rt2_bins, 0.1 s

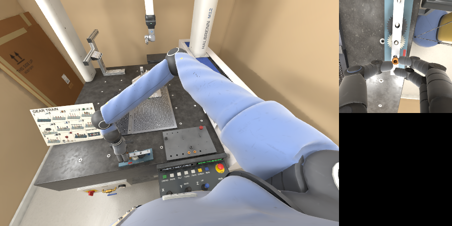R 519 164 96, 1 0 -100, -100 7 -1, 6, tips 0 -17 159, 15 15 161, -15 7 159. Base. Camera 133 -24 873, 63 -19 -75, -28 -96 0

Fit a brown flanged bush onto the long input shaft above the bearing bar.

0 128 128 127 128 128 128 255 128 128 128 128 128 128 128 128 128 128 128 128
